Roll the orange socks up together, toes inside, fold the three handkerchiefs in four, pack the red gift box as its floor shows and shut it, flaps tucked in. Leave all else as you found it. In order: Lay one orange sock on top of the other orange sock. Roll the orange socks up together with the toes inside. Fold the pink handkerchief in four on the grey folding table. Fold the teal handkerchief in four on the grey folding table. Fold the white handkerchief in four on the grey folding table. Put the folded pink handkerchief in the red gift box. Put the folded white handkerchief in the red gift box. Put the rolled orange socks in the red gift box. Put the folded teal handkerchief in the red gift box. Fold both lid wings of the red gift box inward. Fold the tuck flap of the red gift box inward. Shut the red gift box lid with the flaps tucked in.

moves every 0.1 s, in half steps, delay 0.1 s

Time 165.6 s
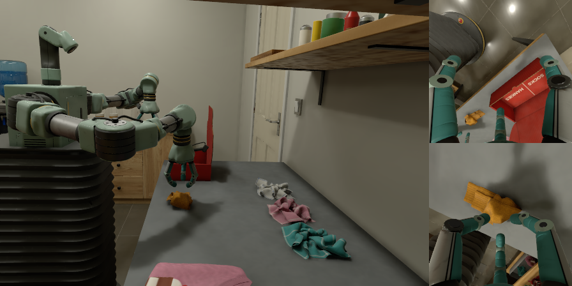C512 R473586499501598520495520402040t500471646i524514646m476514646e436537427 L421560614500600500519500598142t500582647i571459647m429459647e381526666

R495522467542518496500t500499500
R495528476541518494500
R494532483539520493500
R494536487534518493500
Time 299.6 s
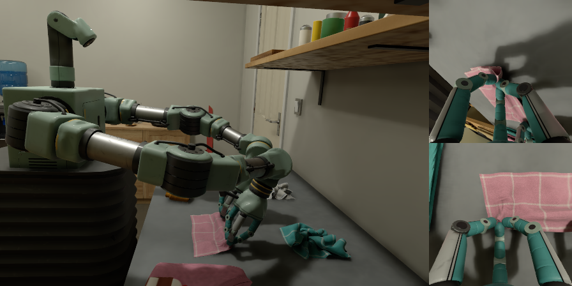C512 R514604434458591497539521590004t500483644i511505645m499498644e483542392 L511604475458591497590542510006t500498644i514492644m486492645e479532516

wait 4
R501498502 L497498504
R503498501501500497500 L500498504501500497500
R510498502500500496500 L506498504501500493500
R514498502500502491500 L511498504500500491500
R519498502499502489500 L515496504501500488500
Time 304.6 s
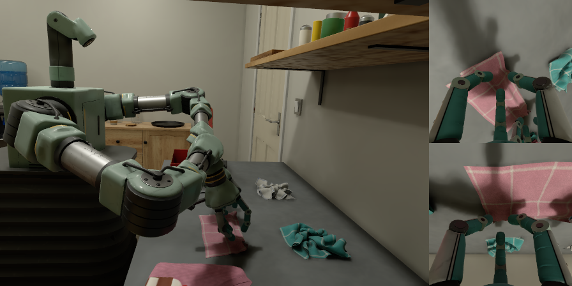C512 R515597435537593502540481590032t500476647i521512647m479512647e471549367 L512597473538592502592462510032t500524647i521488647m479488647e477516536

hold
hold
R498496501
L501498502
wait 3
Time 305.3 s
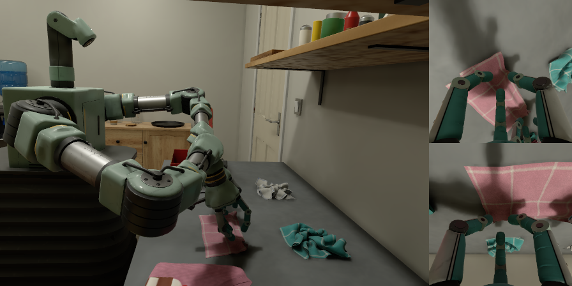C512 R515597435537593502540481590032t500476647i521512647m479512647e471549367 L513597473538592502592462510032t500524647i521488647m479488647e477516536

hold
R496500502 L496500502
R494504501 L494504501503500501500
R492512502 L490510502
R492516502 L490516502
R492522502500498500500 L488520503
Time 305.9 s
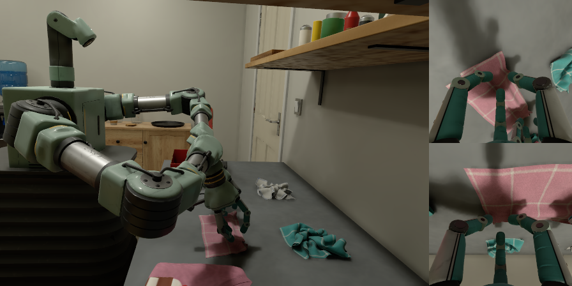C512 R515598435537593502540481590032t500476647i521512647m479512647e471549367 L512599473538593503592462510032t500524647i521488647m479488647e478517536

R492526502 L490524502
R492526502 L493526503
R494524501 L495524503
R496520502 L496520502
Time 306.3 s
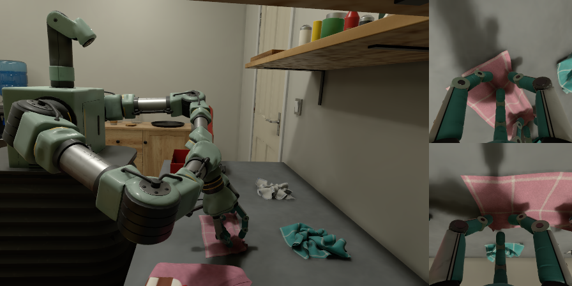C512 R514603435537593503540481590032t500476647i521512647m479512647e470552367 L511603474537593503592462510032t500524647i521488647m479488647e478519535

R498516501 L498514501
hold
hold
L496500502
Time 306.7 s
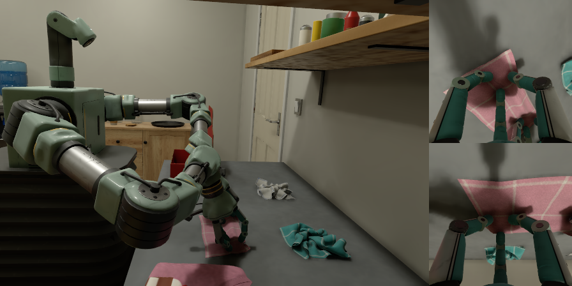C512 R514605434537593503540481590032t500476647i521512647m479512647e469554367 L511605474538593503592462510032t500524647i521488647m479488647e478521535

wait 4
Rt500499500 L501498502
R501500502 L505498502i500498500m500499500
R503500501 L511498504
R505500502 L513500505
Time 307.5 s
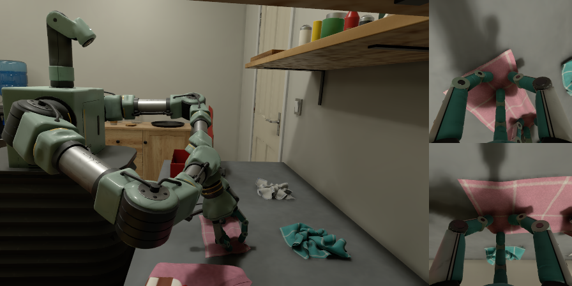C512 R514605434537593503540482590032t500476646i521512646m479512647e469554367 L511605474537593503592462510031t500524647i520488646m479488647e478521535

R507500501 L516500506
R507500501 L518500505i501500501
R507500501 L522500505
R509500500 L522500505
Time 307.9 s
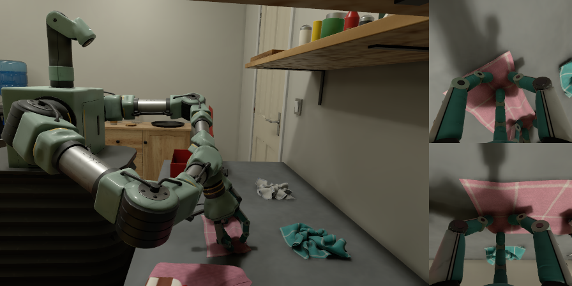C512 R515605434537593503540482590032t500477646i521512646m479512647e469554367 L513605474537593503592463510031t500524647i520487646m480488646e478522535

R509500500 L522500505
R509500500t500498501 L520500504498500501500i502500501
R507500501 L515500504
R505500502 L512500503m499500500
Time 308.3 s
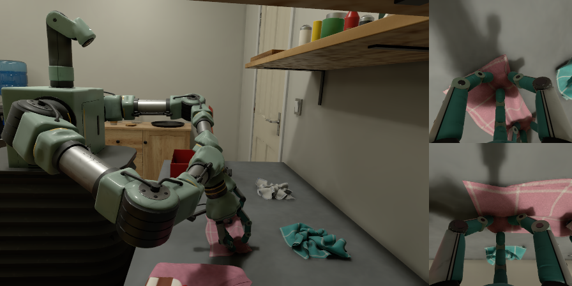C512 R516605434537593503540482590032t500477646i521512646m479512647e469554367 L517605474537593503592463510031t500524647i520488646m480488646e478522535

Li502499501
L504500503
Li503499501
hold
Ri500500501
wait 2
